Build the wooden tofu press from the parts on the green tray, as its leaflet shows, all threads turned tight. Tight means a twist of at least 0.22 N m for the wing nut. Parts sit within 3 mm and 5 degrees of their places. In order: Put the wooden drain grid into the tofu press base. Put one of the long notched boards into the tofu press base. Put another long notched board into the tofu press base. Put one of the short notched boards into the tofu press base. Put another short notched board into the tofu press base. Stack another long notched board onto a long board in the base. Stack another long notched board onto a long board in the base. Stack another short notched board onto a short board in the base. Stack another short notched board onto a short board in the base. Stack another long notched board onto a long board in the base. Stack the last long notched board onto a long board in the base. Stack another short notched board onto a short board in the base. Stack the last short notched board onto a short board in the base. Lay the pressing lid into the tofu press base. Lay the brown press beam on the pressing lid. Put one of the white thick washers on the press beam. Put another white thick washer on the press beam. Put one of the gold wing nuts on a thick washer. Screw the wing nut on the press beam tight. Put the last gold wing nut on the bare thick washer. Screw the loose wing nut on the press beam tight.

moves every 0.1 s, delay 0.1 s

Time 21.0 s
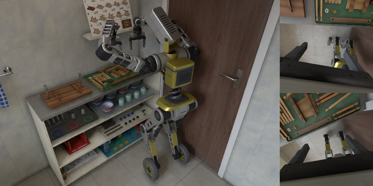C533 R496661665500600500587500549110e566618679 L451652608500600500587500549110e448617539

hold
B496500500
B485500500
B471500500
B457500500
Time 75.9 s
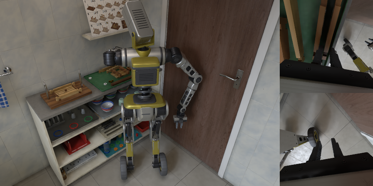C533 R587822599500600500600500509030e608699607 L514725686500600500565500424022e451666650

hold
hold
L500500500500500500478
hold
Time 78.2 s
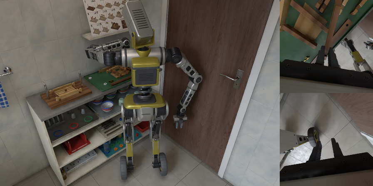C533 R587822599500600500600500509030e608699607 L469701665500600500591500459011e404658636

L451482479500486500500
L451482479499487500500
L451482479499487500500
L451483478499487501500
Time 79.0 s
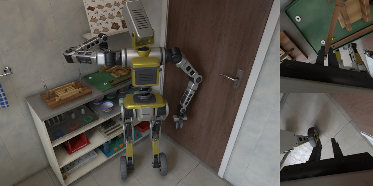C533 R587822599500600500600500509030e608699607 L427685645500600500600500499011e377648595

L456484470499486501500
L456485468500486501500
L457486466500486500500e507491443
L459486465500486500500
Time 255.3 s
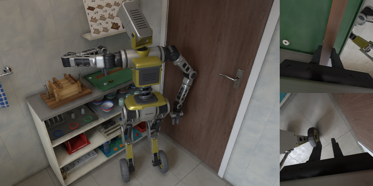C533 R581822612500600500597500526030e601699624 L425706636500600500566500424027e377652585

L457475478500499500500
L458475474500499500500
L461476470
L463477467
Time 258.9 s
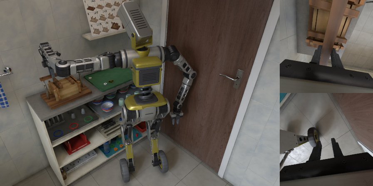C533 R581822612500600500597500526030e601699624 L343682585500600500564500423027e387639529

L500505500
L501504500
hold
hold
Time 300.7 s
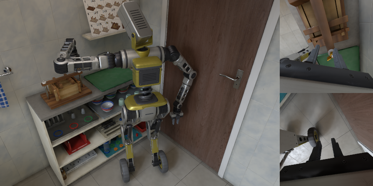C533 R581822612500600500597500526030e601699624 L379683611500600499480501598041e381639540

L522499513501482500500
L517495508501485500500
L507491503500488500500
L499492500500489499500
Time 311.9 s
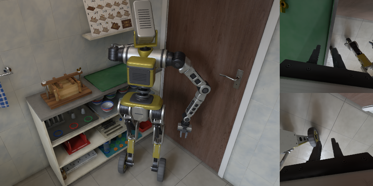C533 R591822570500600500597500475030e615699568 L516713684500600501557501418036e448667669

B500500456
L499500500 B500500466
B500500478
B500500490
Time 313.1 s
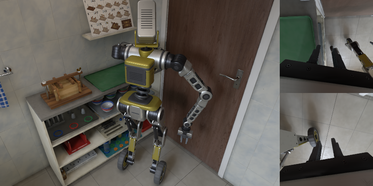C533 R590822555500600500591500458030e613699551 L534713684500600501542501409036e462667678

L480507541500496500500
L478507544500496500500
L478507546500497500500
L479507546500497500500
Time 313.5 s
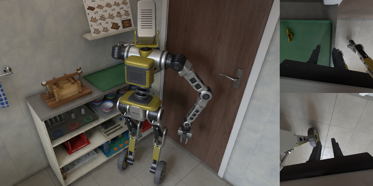C533 R590822555500600500591500458030e613699551 L525716701500600500547500411036e457666678

L479507544500497500500
L480506541501497500500
L483504534501498500500
L488503526501498500500
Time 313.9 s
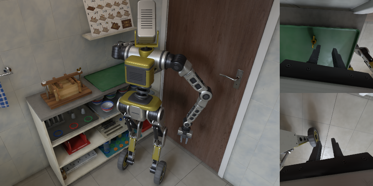C533 R590822555500600500591500458030e613699551 L516719720500600500550500414036e457665678

L493506517
L496508509
L498506503500500500500
L500502501
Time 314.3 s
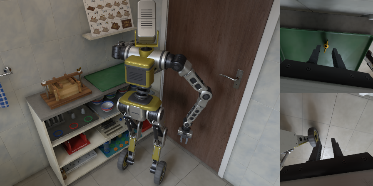C533 R590822555500600500591500458030e613699551 L512722728500600500552500415036e459664678

hold
hold
L501504500500501500491
L501508499
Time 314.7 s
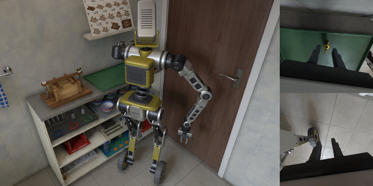C533 R590822555500600500591500458030e613699551 L512722728500600500552500415036e460665678

L501509499
L500508500
L500509500
L499509500
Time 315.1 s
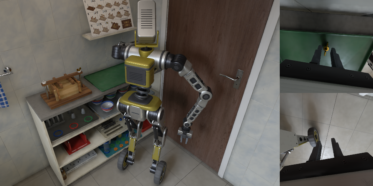C533 R590822555500600500591500458030e613699551 L512726728500600500551500414027e461666678

L500507500
L500505500
hold
hold
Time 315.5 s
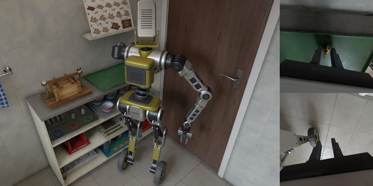C533 R590822555500600500591500458030e613699551 L512729728500600500551500414027e461667677

hold
L500500500500500500473
hold
hold
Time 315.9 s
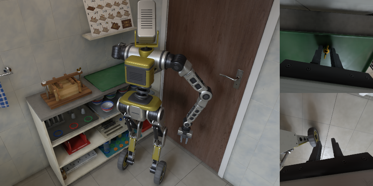C533 R590822555500600500591500458030e613699551 L512729728500600500551500414016e461667677

hold
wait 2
L500491500
L500482499e495490503
L500480497e493489503
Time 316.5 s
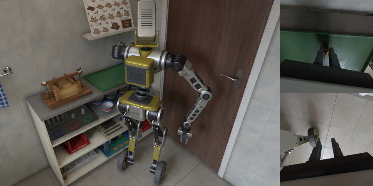C533 R590822555500600500591500458030e613699551 L512728728500600500551500414016e461667677

L500485492
L501490481500499500500
L501493470500498500500
L501493461500497500500
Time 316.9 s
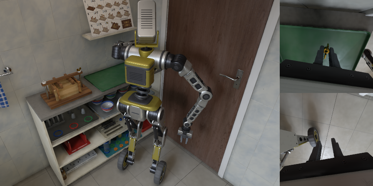C533 R590822555500600500591500458030e613699551 L512721722500600500552500415016e456664678

L502490455499496500500
L502489450499496500500
L502488448499496500500
L502489451499497500500e489499498
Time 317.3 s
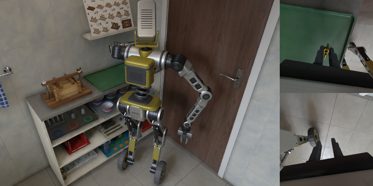C533 R590822555500600500591500458030e613699551 L513717705500600501556501417016e447666676

L502490458499497500500
L502492468
L501495478
L501498489
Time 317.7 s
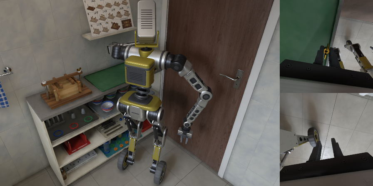C533 R590822555500600500591500458030e613699551 L514712685500600500559500419016e443666675

hold
hold
L500500500
B500500501
B500500508
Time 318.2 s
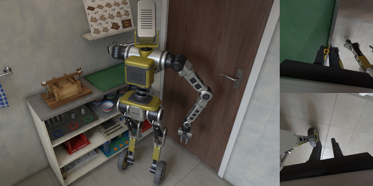C533 R590822555500600500591500458030e613699551 L514712684500600500559500419016e443666675

B500500520
B500500535
R500500501 L499500500 B500500549
L499500500500499500500 B500500559
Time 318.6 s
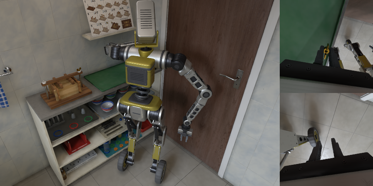C533 R591822560500600500593500463030e614699557 L508712684500600500564500423016e437666672

B500500567
R500500500 B500500571
B500500573
B500500571
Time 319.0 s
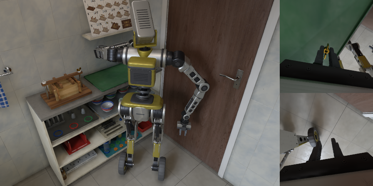C533 R591822579500600500599500485030e614699579 L483712682500600500580500440016e419666656

B500500566
B500500558
B500500547
B500500534
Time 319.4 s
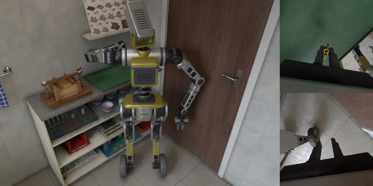C533 R589822594500600500600500502030e611699600 L464712676500600500589500454016e404666637

B500500520
R500500499
L501499500
hold
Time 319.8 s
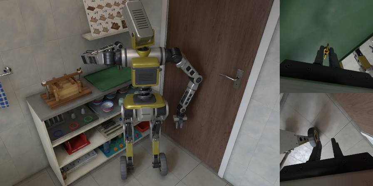C533 R587822599500600500600500509030e609699607 L457712673500600500592500461016e399666629

hold
hold
L493496494
L485491488
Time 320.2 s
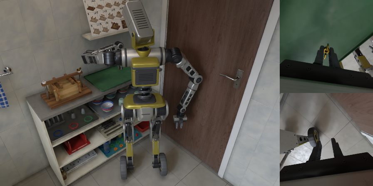C533 R587822599500600500600500509030e609699607 L457712672500600500592500461016e400666630

L476486481500498500500
L469483475500497500500
L464480471500496500500
L462478469499495500500
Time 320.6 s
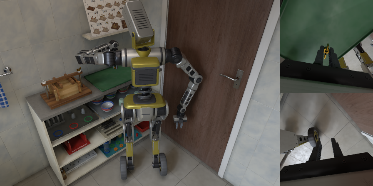C533 R587822599500600500600500509030e609699607 L446705663500600501593500463016e391663621

L461477469499494500500
L460478469499494500500
L460478469499494500500
L460478469499494500500
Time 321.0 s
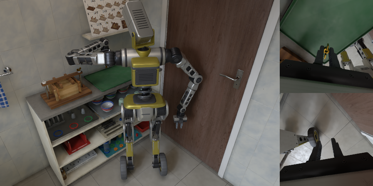C533 R587822599500600500600500509030e609699607 L429696650501600500596500472016e380655602

L459478470499494500500
L459479470500494501500
L459480470500494501500
L459481469499494500500
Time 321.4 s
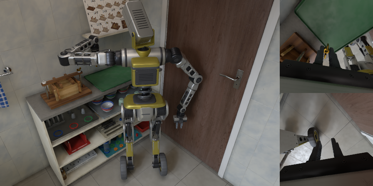C533 R587822599500600500600500509030e609699607 L412686636500600500598500480016e376644577

L458482470499494500500e510485449
L457483470500494500500
L457486469500494500500
L457488467500494501500
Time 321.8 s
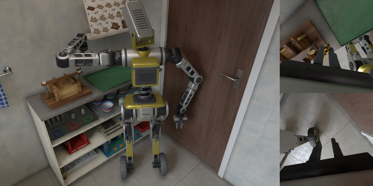C533 R587822599500600500600500509030e609699607 L393679623501600500599499490016e380636555

L457491467499495501500
L457493467499495501500e516496472
L456496467500494500500e514501477
L456497467500494500500
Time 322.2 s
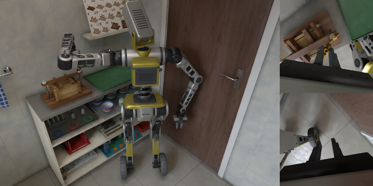C533 R587822599500600500600500509030e609699607 L375675608500600500600500498016e388633540

L456499467499494501500
L456500467499494501500
L456500467500494501500
L456499467500495501500
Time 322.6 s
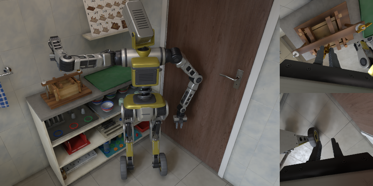C533 R587822599500600500600500509030e609699607 L356675593501600500600499507016e393632533

L457497467500495501500
L459496469500494501500
L464497474499495501500
L471499480499497500500
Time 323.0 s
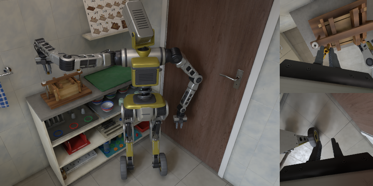C533 R587822599500600500600500509030e609699607 L340674581500600501599500514016e393632533

L481503487499498500500
L489506493
L496505498500499501500
L499502500
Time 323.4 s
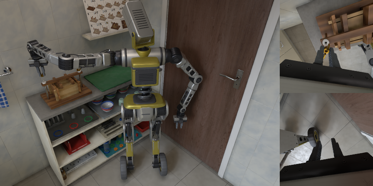C533 R587822599500600500600500509030e609699607 L330675574500600500598500517016e391632536

hold
hold
L500504501
L500508501500501500500
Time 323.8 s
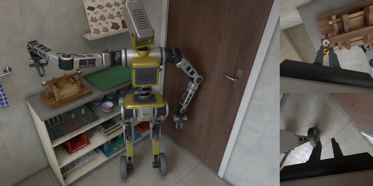C533 R587822599500600500600500509030e609699607 L330675574500600500598500518016e391632536

L499511501
L500511500
L500510500
L500507500
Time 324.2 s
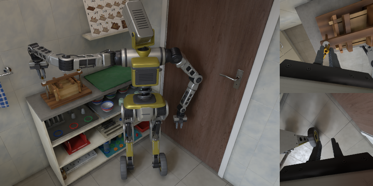C533 R587822599500600500600500509030e609699607 L330680574500600500599500517016e391633535

L500506500
L500505501
L500504500
L500503500
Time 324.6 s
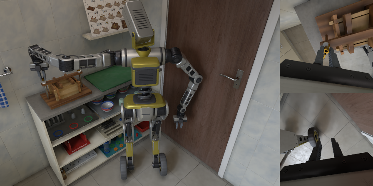C533 R587822599500600500600500509030e609699607 L330682574500600500599500517016e391634535

L500502500
hold
hold
hold
L500503500
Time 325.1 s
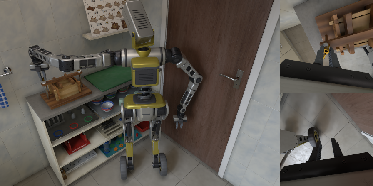C533 R587822599500600500600500509030e609699607 L330683574500600500599500517016e391634535

L500505500
L500505500
L500504500500503500500
L500502500500521500500
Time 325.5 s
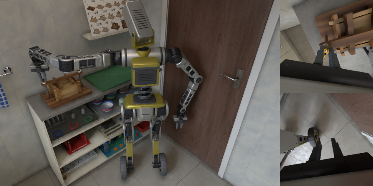C533 R587822599500600500600500509030e609699607 L330685574500600500599500517016e391635535

L500502500500542500500
L500502500500551500500
L500502500500553500500
L500502500500553500500
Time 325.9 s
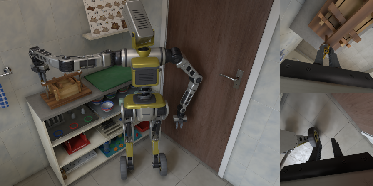C533 R587823599500600500600500509030e609699607 L330685574500600500591500459016e391635535

L500502500500553500500
L500502500500554500500e499505500
L500502500500550500500
L499502500500531500500
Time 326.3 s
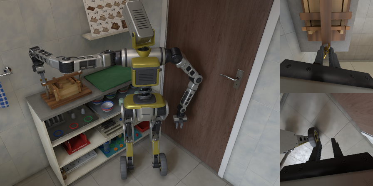C533 R587823599500600500600500509030e609699607 L330685574500600500535500406016e391636535

L499502500500512500500
hold
hold
L499502500500500500526
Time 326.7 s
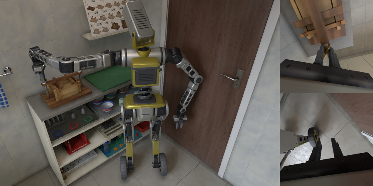C533 R587823599500600500600500509030e609699607 L330685574500600500517500402016e391637535

hold
hold
hold
hold
hold
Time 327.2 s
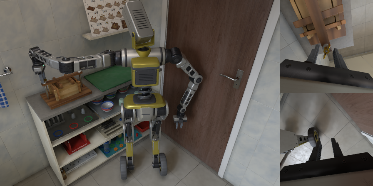C533 R587822599500600500600500509030e609699607 L330686574500600500517500402042e391637535

L500495501
L500491502
L496492504
L491494505500499500500
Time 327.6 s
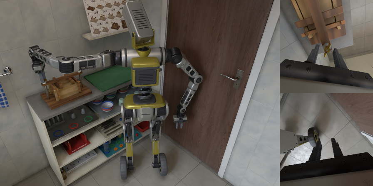C533 R587822599500600500600500509030e609699607 L330683574500600500517500402042e390637535

L485497507500492500500
L482499508500485500500
L485500511500482500500
L492501513500481500500
